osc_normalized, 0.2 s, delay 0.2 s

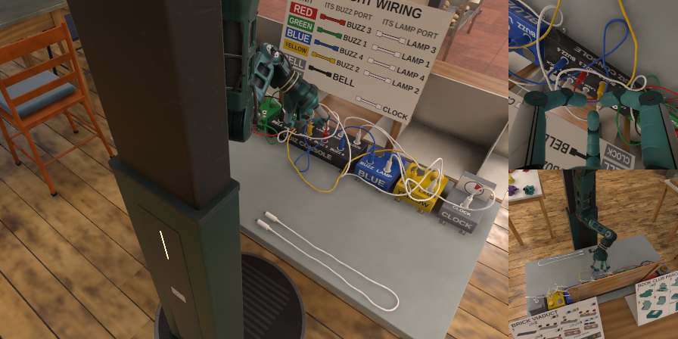R 368 -20 128, 45 -11 -89, 4 99 -10, 23, tips 0 -20 137, 17 10 137, -17 10 137. Base. Camera -417 -411 781, 57 43 -70, 60 -80 1

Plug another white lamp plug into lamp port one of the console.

[-0.117, -0.079, -0.069, 0.103, 0.124, -0.141, 0.69, 0.000, 0.000, 0.000, 0.000, 0.000, 0.000, 0.000, 0.000, 0.000, 0.000, 0.000, 0.000]
